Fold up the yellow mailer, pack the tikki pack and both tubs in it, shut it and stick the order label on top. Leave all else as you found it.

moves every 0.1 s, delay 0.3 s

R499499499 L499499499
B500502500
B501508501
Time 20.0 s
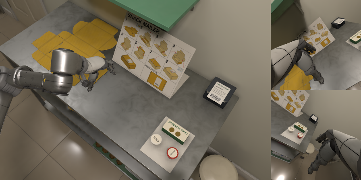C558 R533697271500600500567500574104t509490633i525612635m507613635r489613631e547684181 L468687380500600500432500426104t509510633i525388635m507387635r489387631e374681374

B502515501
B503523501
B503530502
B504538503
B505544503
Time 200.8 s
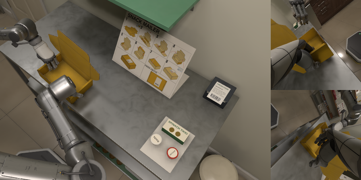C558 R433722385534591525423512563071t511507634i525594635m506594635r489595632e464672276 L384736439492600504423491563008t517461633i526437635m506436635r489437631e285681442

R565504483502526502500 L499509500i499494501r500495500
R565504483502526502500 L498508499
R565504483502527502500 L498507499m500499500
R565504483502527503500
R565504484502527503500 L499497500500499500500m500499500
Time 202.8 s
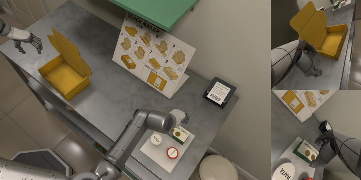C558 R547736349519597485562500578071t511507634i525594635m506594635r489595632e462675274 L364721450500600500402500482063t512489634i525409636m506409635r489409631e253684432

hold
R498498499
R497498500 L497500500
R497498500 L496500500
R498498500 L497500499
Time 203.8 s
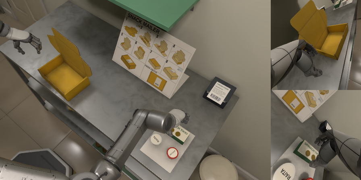C558 R547736349519597485562500578071t511507634i525594635m506594635r489595632e462675274 L363721450500600500402500481063t512489634i525409636m506409635r489409631e252684432

R499519500t500501500i500498500m500498500r500499500
R498511500t501504500i500495500m500495500r500496500
R498506499i500495500
Rt501504500i500495500m500495500r500495500
Rt501504500i500495500m500495500r500495500
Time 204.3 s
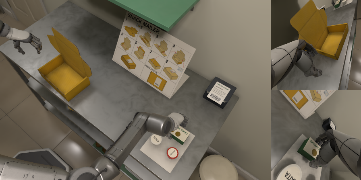C558 R547747350518597485563500578070t512507634i525594635m506594635r489595632e460679278 L363721450500600500402500481063t512489634i525409636m506409635r489409631e252684432

Rt501504500i500495500m500495500r500495500
Rt501504500i500499500m501500500r500495500
Rt500499500m501500500r500495500
Rt500506500i500497500m500498500r500495500
R498494499t501513498i500492499m500496499r500498499
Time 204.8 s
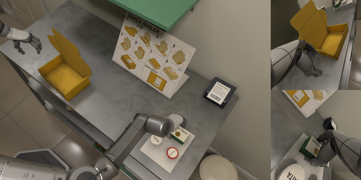C558 R547749350518597485563500578057t512513634i525586635m506586635r489587632e460680279 L363721450500600500402500481063t512489634i525409636m506409635r489409631e252684432

R498473500t501518498i500490499m500495499r500497499
R496450501500499499500t501517498
R482446505500495500500t501518498i499489499m500494499
R465457510500490500500t501518498
R451475515500485500500t501518497
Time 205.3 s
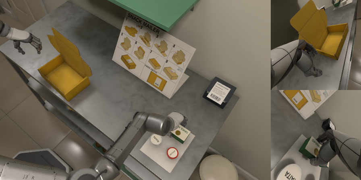C558 R547745350518597485563500578054t513515634i525584635m507585635r489585631e460679277 L363722450500600500402500481063t512489634i525409636m506409635r489409631e252685432

R444490518500482501500t501518497
R441497519500482501500t501518497
R439499519500482501500t501518497
R439498518500481501500t501518497
R439498518500481501500t501518497
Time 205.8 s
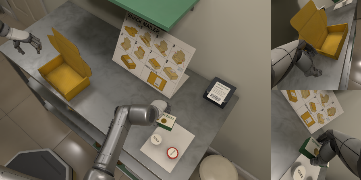C558 R525728357523597490543500591053t513515634i525584636m507585635r489585631e461673264 L363721450500600500402500481063t512489634i525409636m506409635r489409631e252684432

R439498518500482501500t501518497
R440498519500482501500t501518497
R440498519500481501500t501518497
R439498519500481501500t501518497
R440498519500481501500t501518497
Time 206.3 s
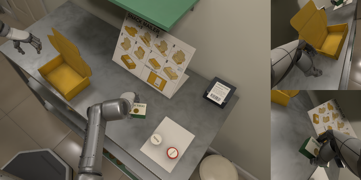C558 R494727368525597497510500599053t513515634i525584636m507585635r489585631e458674259 L363721450500600500402500481063t512489634i525409636m506409635r489409631e252684432

R440498519500481501500t501518497
R440499519500481501500t501518497
R440498519500482501500t501518497
R441498521500482501500t501518497
R442498524501482501500t500518497
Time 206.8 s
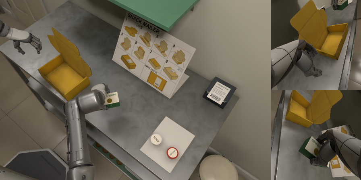C558 R462727378524597506476501597053t513515634i525584636m507585635r489585631e458677263 L363721450500600500402500481063t512489634i525409636m506409635r489409631e252684432

R447498531501483501500t500518497
R453498538500485501500t500518497
R457498543500486501500t500518497
R458500545500487501500t500518497
R460505544500487500500t500518497
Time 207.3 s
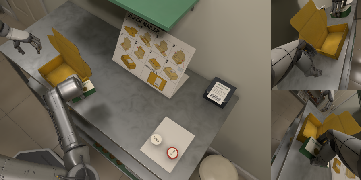C558 R434727391521597513448500586053t513515634i525584636m507585635r489585631e458683279 L363721450500600500402500481063t512489634i525409636m506409635r489409631e252684432

R465514540501488500500t500518497
R478532526501492500500t500518498
R491548512t500518498
R499546503t500518497
R502533500t500514499i499493499m500496500r500498500
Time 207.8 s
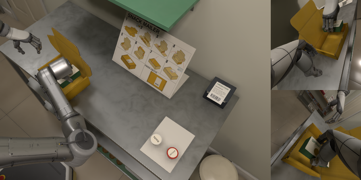C558 R412733417517597517428501569053t513515634i525584636m507585635r489585631e453686309 L363722450500600500402500481063t512489634i525409636m506409635r489409631e252684432

R502517498t500505500i500498500m500499500r500499500
R501505498501500500500t500499500i500501500m500501500r500501500
R501500498
Ri500501500m500501500r500501500
Rt500499500i500501500m500501500r500501500
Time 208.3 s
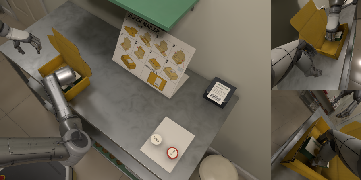C558 R411750419517597517427500568054t513515634i525584636m507585635r489585631e446693311 L363721450500600500402500481063t512489634i525409636m506409635r489409631e252684432

Rt500497500i500503500m500503500r500503500
Rt499494500i500507500m500506500r500506500 L500499499
Rt499497500i500506500
Ri500503500
hold
Rr500501500
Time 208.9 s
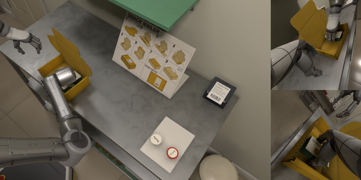C558 R411750419517597518427500568065t512509634i525591636m507591635r489591631e446693311 L363722450500600500402500481063t512489634i525409636m506409635r489409631e252684432

hold
Rm499500500
hold
hold
hold
R501500499
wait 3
R500470496t500501500r500499500
R502444492500502501500t500506500i500497500m500498500
R513445478500510502500t500501500i500499500m500499500
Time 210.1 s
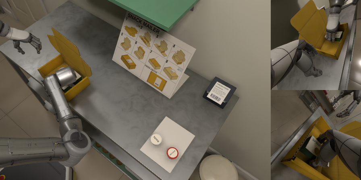C558 R411751419517597518427500568067t512509634i525592636m506592635r489593631e446693311 L363722450500600500402500481063t512489634i525409636m506409635r489409631e252684432

R527461464500519503500t500503500i500499500m500499500
R537477455500525505500t500498500
R542489451499527505500
R547495451499527505500
R551497455499527504500e496501446
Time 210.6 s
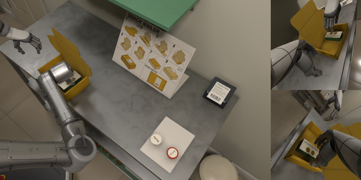C558 R417730411517597516438498578063t512512634i525591636m506591635r489592631e453688301 L363722450501600500402500481063t512489634i525409636m506409635r489409631e252684432

R555499459499525504500
R559501462499523503500
R561501465499522503500
R560501466500521503500
R560501466500521503500
